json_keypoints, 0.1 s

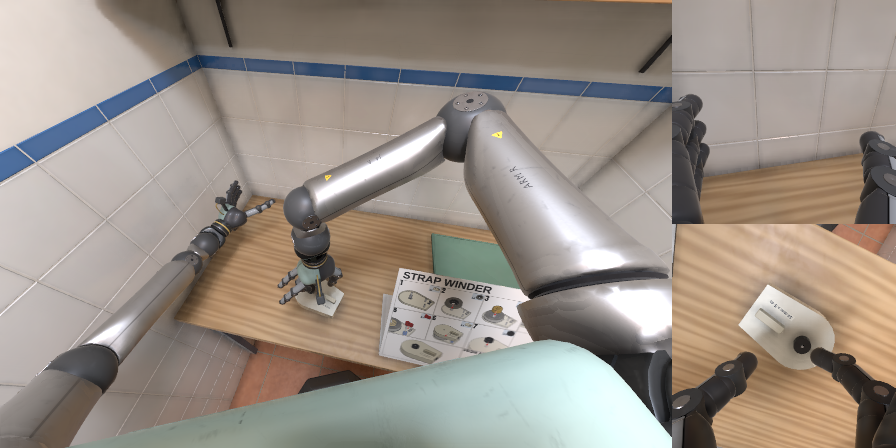R 398 -15 172, 0 -2 -100, -8 100 -2, 45, tips 0 -32 145, 23 102 129, 0 30 147, -23 102 129. L 764 173 204, 82 -58 3, -58 -82 -6, 126, tips 0 76 145, 23 -74 147, 0 -74 147, -23 -74 147. Camera 131 -12 763, 62 -12 -77, -18 -98 0
{"right": {"points": [397.5, -12.9, 291.8, 400.2, -47.2, 172.4, 395.2, 17.2, 171.2], "thumb": [0.0, -32.0, 144.9], "index": [23.0, 102.3, 129.3], "middle": [0.0, 30.3, 146.9], "ring": [-23.0, 102.3, 129.3]}, "left": {"points": [665.7, 242.4, 200.8, 721.4, 113.4, 200.0, 805.7, 232.5, 208.2], "thumb": [0.0, 75.7, 144.9], "index": [23.0, -74.0, 146.6], "middle": [0.0, -74.0, 146.6], "ring": [-23.0, -74.0, 146.6]}}

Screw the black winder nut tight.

{"done": true}
